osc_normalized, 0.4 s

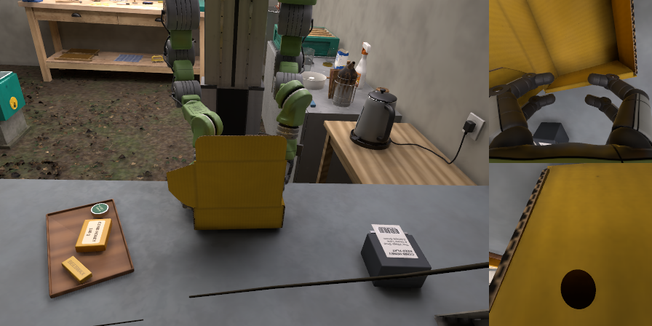R 582 -121 14, 57 -9 -82, 6 100 -6, 5, tips 18 -15 128, 18 7 125, -18 6 128, -18 -15 129. L 577 104 105, 23 -10 -97, -90 37 -25, 45, tips 18 31 131, 18 -30 131, -18 -31 131, -18 31 131. Base. Camera 1347 -79 674, -84 9 -54, 7 100 6

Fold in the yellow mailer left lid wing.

[0.000, 0.000, 0.000, 0.000, 0.000, 0.000, 1.00, 0.000, 0.000, 0.000, 0.000, 0.000, 0.000, 0.000, 0.000, 0.000, 0.000, 0.000, 0.000, 0.117, -0.127, -0.001, 0.000, 0.007, 0.379, 0.27, 0.000, 0.000, 0.000, 0.000, 0.000, 0.000, 0.000, 0.000, 0.000, 0.000, 0.000, 0.000, 0.000, 0.000, 0.000]
